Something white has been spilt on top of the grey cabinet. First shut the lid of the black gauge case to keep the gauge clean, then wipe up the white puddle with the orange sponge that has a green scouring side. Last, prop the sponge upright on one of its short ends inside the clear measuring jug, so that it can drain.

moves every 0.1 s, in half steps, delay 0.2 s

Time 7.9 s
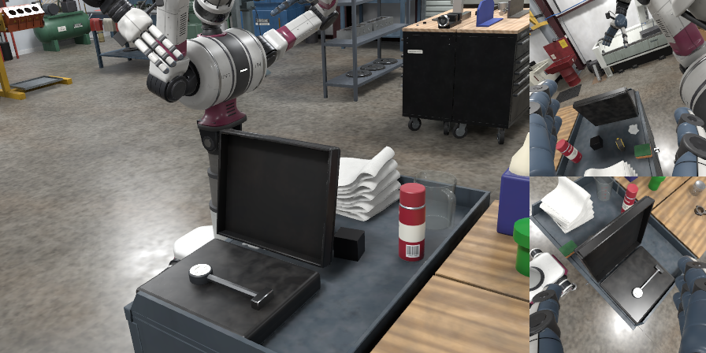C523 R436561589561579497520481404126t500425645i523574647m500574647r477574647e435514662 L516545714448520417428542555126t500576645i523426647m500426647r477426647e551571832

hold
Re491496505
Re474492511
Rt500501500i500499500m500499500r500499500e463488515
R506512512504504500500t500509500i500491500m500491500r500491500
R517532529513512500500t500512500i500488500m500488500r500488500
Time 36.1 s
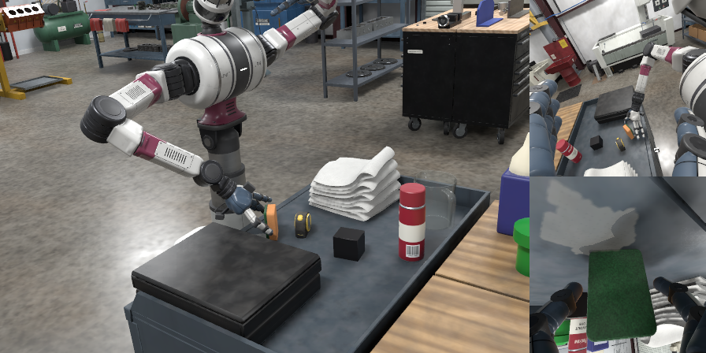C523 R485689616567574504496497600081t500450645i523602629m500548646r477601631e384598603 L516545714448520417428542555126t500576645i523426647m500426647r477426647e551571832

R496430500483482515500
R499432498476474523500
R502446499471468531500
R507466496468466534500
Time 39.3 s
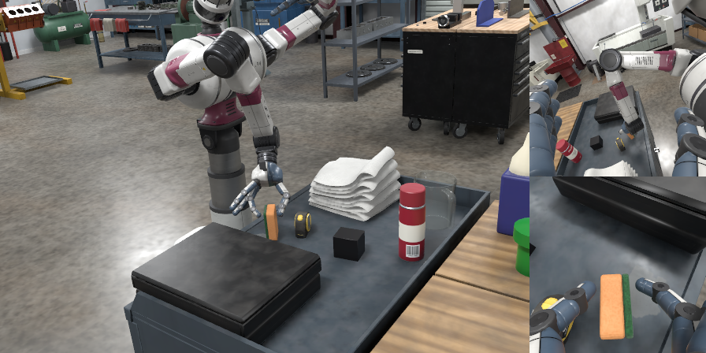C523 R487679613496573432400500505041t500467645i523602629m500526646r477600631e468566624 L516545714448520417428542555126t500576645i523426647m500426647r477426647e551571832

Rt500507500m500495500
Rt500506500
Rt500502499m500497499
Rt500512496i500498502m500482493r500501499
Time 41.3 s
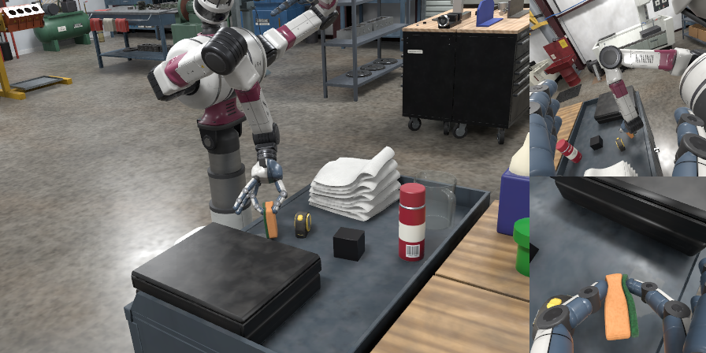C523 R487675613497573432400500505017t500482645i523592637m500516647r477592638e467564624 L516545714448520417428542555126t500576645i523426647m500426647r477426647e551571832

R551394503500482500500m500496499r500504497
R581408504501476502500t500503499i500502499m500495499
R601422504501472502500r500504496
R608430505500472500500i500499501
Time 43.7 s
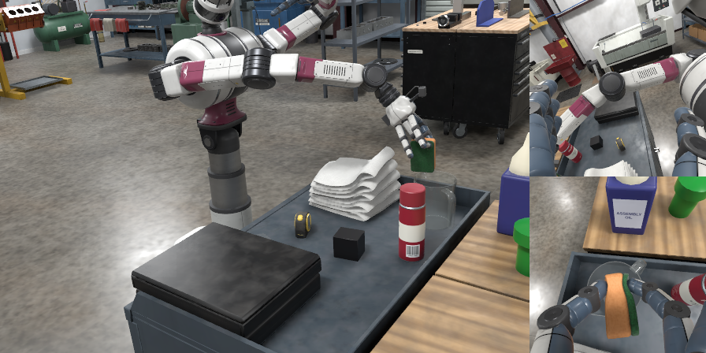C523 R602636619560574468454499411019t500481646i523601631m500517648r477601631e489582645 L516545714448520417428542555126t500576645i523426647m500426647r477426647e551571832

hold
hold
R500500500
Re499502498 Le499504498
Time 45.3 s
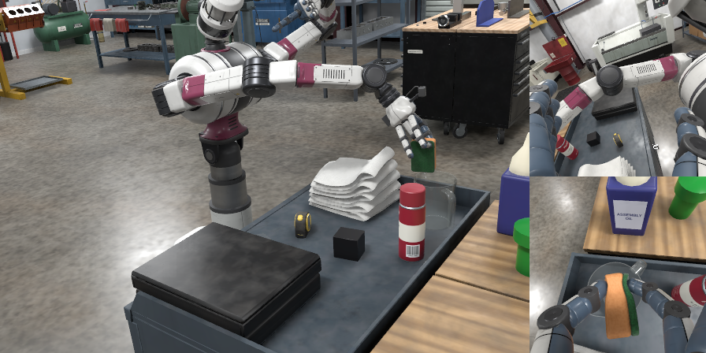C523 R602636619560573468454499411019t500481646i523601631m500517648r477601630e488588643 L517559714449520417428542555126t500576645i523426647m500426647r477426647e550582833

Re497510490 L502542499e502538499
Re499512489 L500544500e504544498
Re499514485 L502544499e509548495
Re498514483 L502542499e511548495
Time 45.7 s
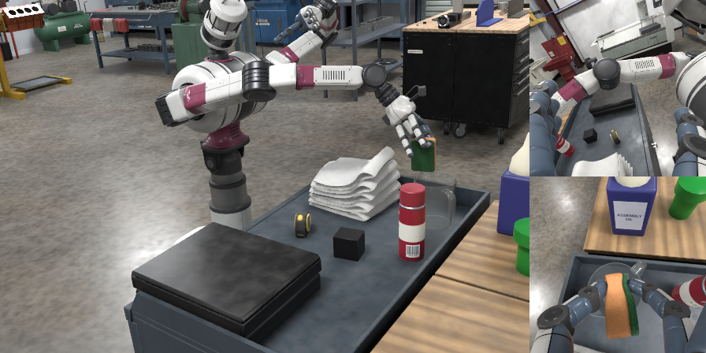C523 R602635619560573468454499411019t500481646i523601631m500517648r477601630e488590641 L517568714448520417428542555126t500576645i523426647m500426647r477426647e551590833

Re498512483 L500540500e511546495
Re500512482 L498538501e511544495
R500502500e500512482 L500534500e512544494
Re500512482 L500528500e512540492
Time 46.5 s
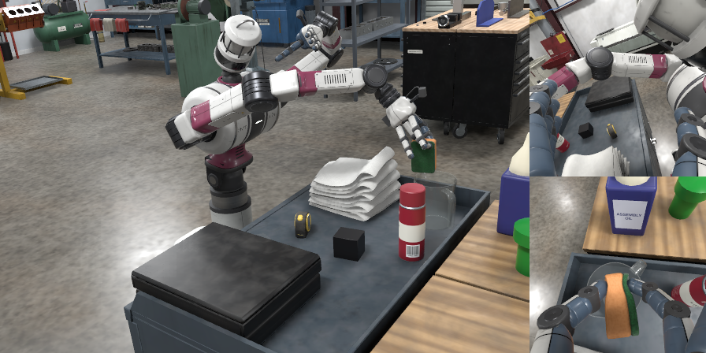C523 R602635619560573468454499411019t500481646i523601631m500517648r477601630e488596635 L517583713449520417428542555126t500576645i523426647m500426647r477426647e555610831

L500506500e505510497
L496502502499500498500e504506498
Le502502499
hold
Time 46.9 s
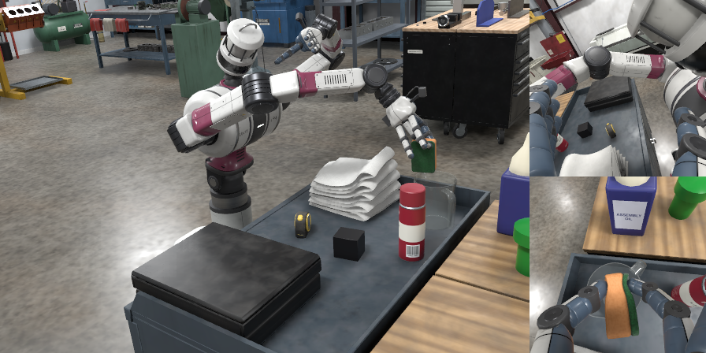C523 R602636619560573468454499411019t500481646i523601631m500517648r477601630e488596633 L516585714449520417428542555126t500576645i523426647m500426647r477426647e556613830

hold
hold
hold
R516506496502500499500
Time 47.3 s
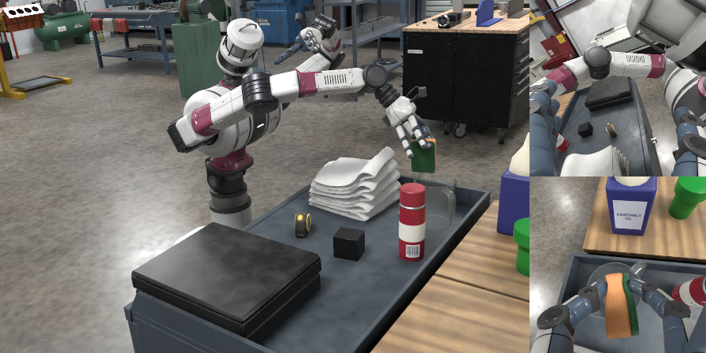C523 R602636619560573468454499411019t500481646i523601631m500517648r477601630e488597633 L516585714449520417428543555126t500576645i523426647m500426647r477426647e556613830

R531516491
R543532487500502500500
R546544485
R531562491500502500500
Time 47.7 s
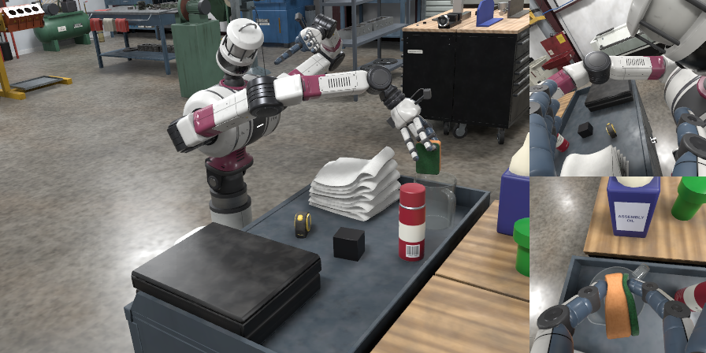C523 R606638617560573469454500411019t500481646i523601631m500517648r477601630e491600635 L516585714449520417428543555126t500576645i523426647m500426647r477426647e557613830

R513576495
R505582497
R504582498
R503570501
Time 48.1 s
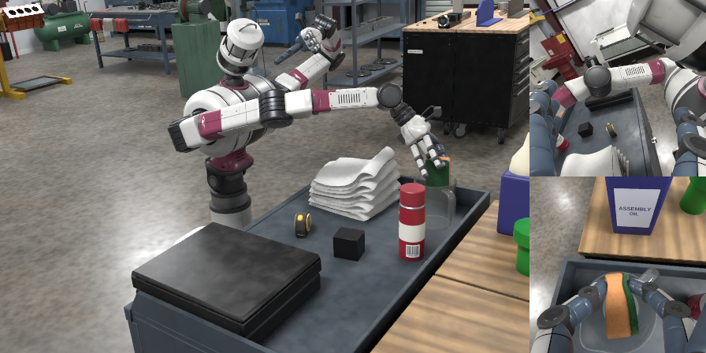C523 R612652615560574468453500412019t500481646i523601631m500517648r477601630e498611639 L516585714449520417428543555126t500576645i523426647m500426647r477426647e557613830

R502558499
R499544498
R500536500
R500528500
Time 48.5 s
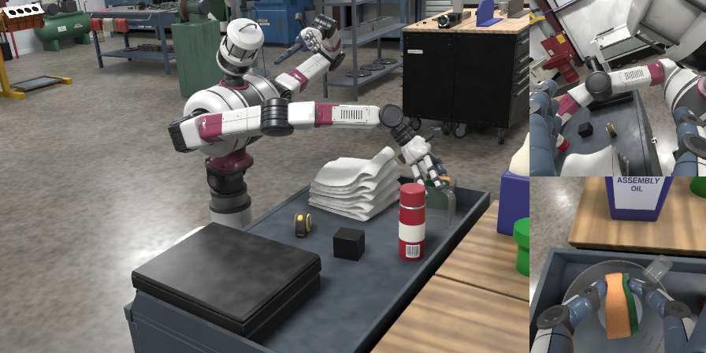C523 R612666615560574468453500412019t500481646i523601631m500517648r477601630e498616637 L516585714449520417428543555126t500576645i523426647m500426647r477426647e557613830

R500520500
R500510500
hold
hold
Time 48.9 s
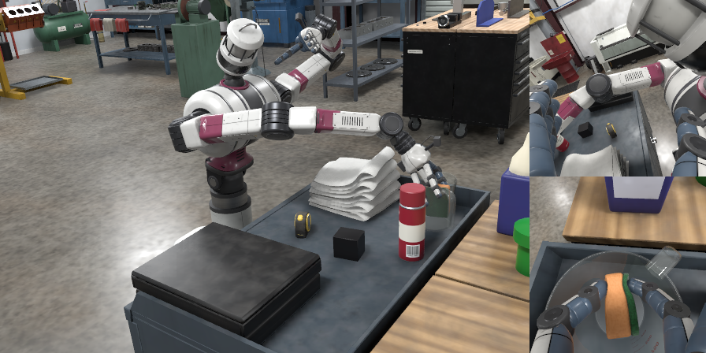C523 R613671615560573468453500412019t500481646i523601631m500517648r477601630e499619637 L516585714449520417428543555126t500576645i523426647m500426647r477426647e557613830

Rt500502499m500496499
Rt500500499m500499499
Rt500496499i500501499m500503499r500501499
Rt500494499i500502498m500506499
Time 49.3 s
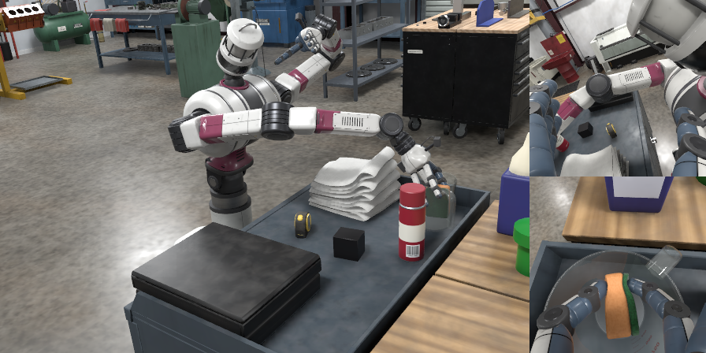C523 R613671615560573468453500412019t500481646i523601631m500517648r477601630e499619637 L516585714449520417428543555126t500576645i523426647m500426647r477426647e557613830

Rm500506499
Rt500496499
Rt500497500m500505500r500502498
Rm500505500
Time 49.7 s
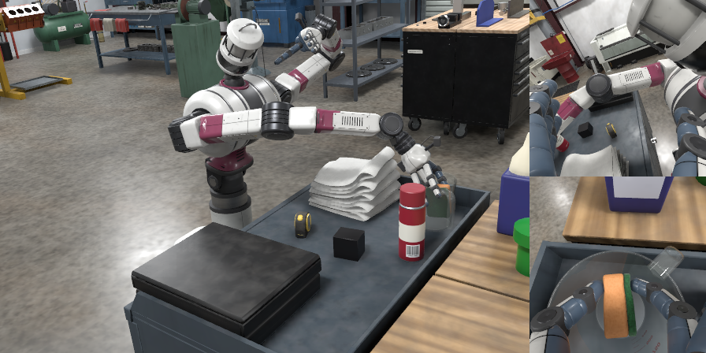C523 R612671615560573468453500412028t500475645i523602629m500522647r477601631e499619637 L516585714449520417428543555126t500576645i523426647m500426647r477426647e557613830

R500500500r500502497
R500494500m500505500
R499482498m500505500
R499464498m500504500r500503496
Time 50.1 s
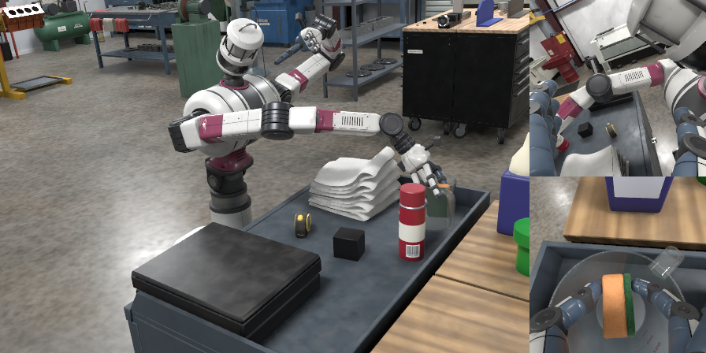C523 R612671616560574468453500412031t500474645i523602629m500523646r477601630e499619637 L516585714449520417428543555126t500576645i523426647m500426647r477426647e557613830

R498448501t500501500r500503497
R494428501m500498500r500503498
R488416504
R471418508m500497500r500503497
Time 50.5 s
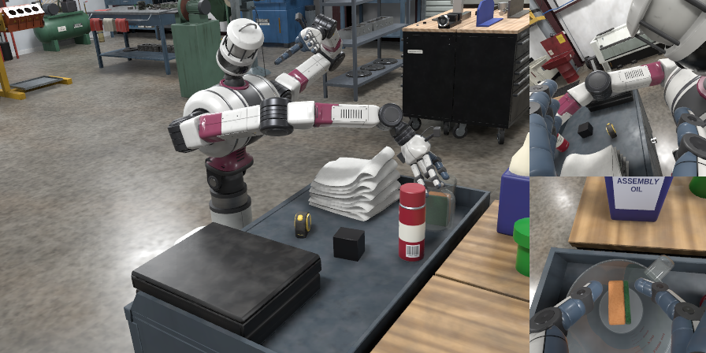C523 R612662615560573468453500412036t500474645i523602629m500527646r477600632e498616637 L516585714449520417428543555126t500576645i523426647m500426647r477426647e557613830

R452428516
R436440519e437416469
R424450523e429420467
R420456523e428428469
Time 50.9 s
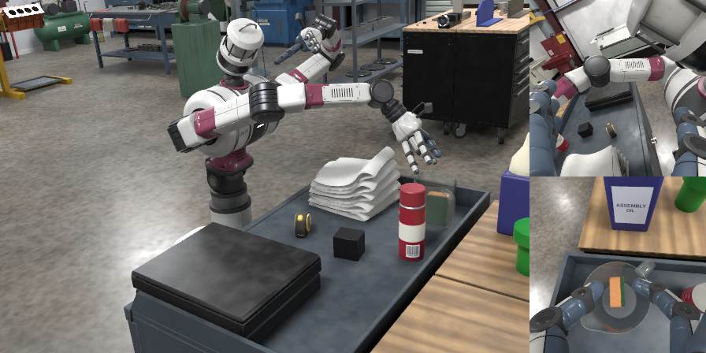C523 R605645618560573468453500412032t500474645i523603629m500524646r477602629e492604634 L516585714449520417428543555126t500576645i523426647m500426647r477426647e557613830

R422460524
R436466519
R452478516
R477490507
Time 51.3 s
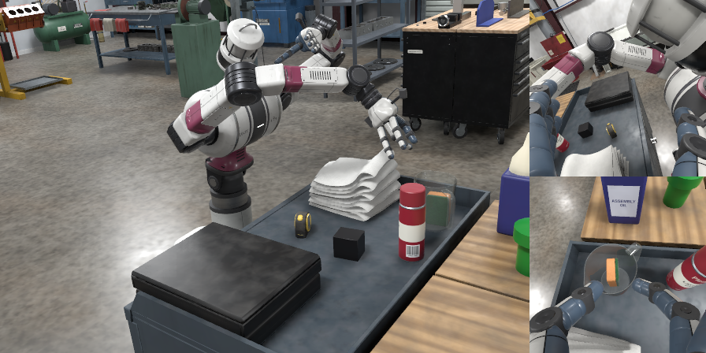C523 R588636623561573468453500412032t500474645i523603629m500524646r477603629e477588628 L516585714449520417428543555126t500576645i523426647m500426647r477426647e557613830

hold
hold
hold
hold
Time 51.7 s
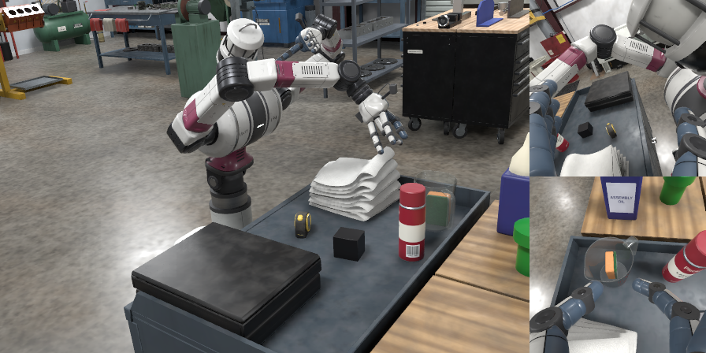C523 R584633625560573468453500412032t500474645i523603629m500524646r477603629e472584627 L516585714449520417428543555126t500576645i523426647m500426647r477426647e557613830

hold
hold
hold
hold
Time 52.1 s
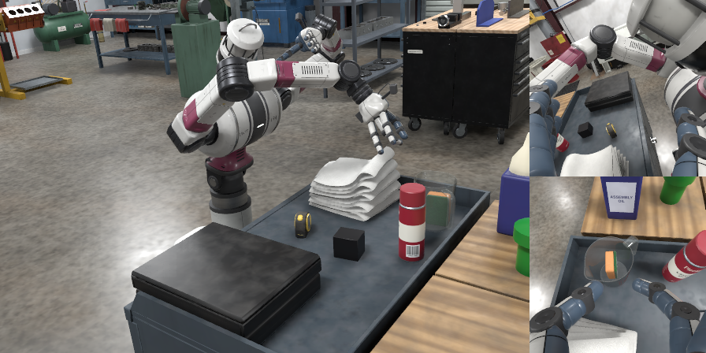C523 R584634625560573468453500412032t500474645i523603629m500524646r477603629e472584627 L516585714449520417428543555126t500576645i523426647m500426647r477426647e557613830

hold
hold
hold
hold
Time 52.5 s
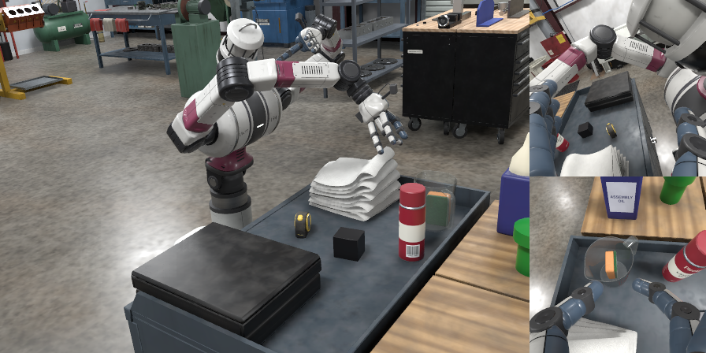C523 R584634625560573468453500412032t500474645i523603629m500524646r477603629e472584627 L516585714449520417428543555126t500576645i523426647m500426647r477426647e557613830

hold
hold
hold
hold
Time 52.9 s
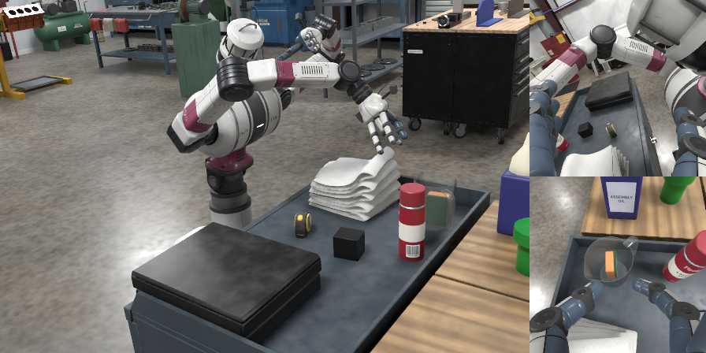C523 R584634625560573468453500412032t500474645i523603629m500524646r477603629e472584627 L516585714449520417428543555126t500576645i523426647m500426647r477426647e557613830

done
